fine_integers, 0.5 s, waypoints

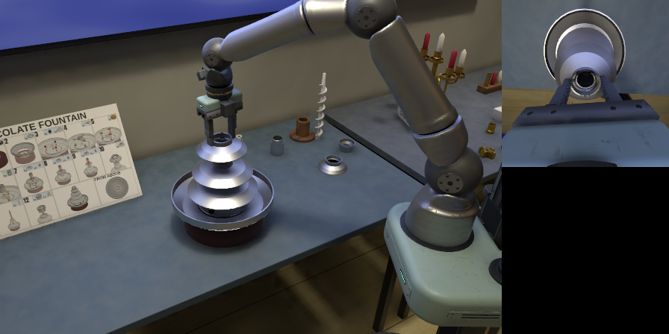R 558 -221 288, -1 0 -100, -78 -63 1, 57. Base. Camera 476 828 874, 0 -84 -54, -100 -1 1
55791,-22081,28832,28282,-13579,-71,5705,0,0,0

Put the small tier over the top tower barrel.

55835,-22081,27431,28350,-13609,1,4433,23,12,1
